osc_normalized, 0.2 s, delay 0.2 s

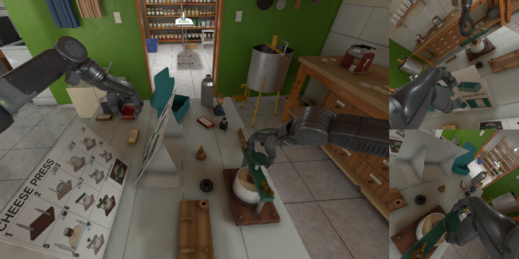R 470 -265 224, -1 -1 -100, 94 35 -1, 55, tips 14 11 124, 23 82 125, 6 81 125, -10 42 60, -22 40 55. L 601 161 338, 0 0 -100, -20 98 0, 31, tips 15 -24 124, 23 -70 125, 6 -70 125, -10 -40 66, -22 -40 59. Base. Camera 81 -10 668, 78 -8 -62, -10 -99 0

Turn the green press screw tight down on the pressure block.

[0.005, 0.002, -0.002, 0.007, -0.012, 0.408, -0.14, 0.000, 0.000, 0.000, 0.000, 0.000, 0.000, 0.000, 0.000, 0.000, 0.000, -0.001, 0.006, -0.001, -0.001, 0.008, 0.000, 0.000, 0.000, 0.000, 0.000, 0.000, 0.36, 0.000, 0.000, 0.000, 0.000, 0.000, 0.000, 0.000, 0.000, 0.000, 0.000, 0.000, 0.000, 0.000, 0.000, 0.000, 0.000, 0.000, 0.000]
